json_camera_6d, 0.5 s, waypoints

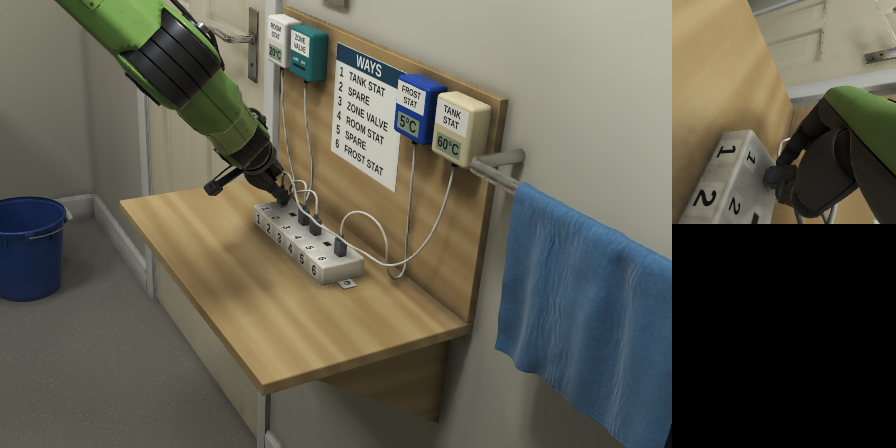R -99 -48 1399, 49 60 63, -41 -47 78, 2, tips 8 37 122, 16 63 125, 6 45 63, -10 43 56. Camera 621, 6 -90 -43
{"arm": {"position": [-0.099, -0.048, 1.399], "rotation": [-0.768, 0.640, -0.012, -0.407, -0.475, 0.780], "gripper": 0.002, "thumb": [0.008, 0.037, 0.122], "index": [0.016, 0.063, 0.125], "middle": [0.006, 0.045, 0.063], "ring": [-0.010, 0.043, 0.056]}}

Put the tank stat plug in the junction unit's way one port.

{"arm": {"position": [-0.098, -0.051, 1.400], "rotation": [-0.770, 0.637, -0.016, -0.400, -0.463, 0.791], "gripper": 0.012, "thumb": [0.010, 0.028, 0.122], "index": [0.015, 0.069, 0.125], "middle": [0.006, 0.045, 0.065], "ring": [-0.010, 0.042, 0.058]}}
